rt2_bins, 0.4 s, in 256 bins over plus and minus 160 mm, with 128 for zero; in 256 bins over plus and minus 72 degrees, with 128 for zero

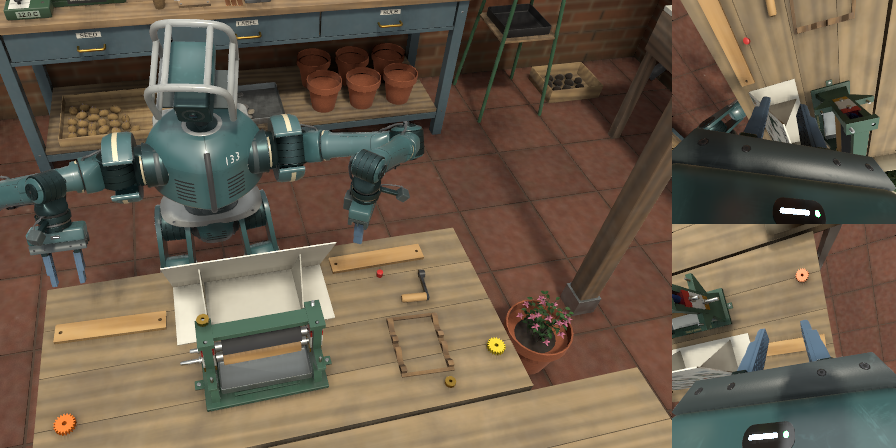R 386 -330 315, 43 -1 -91, -2 -100 0, 46. L 377 330 311, -1 0 -100, 87 -50 0, 38. Base. Camera 1301 -16 1372, -66 20 -73, 24 97 5

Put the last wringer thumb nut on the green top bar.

0 128 128 128 128 128 128 149 128 128 128 128 128 128 167 129 146 128
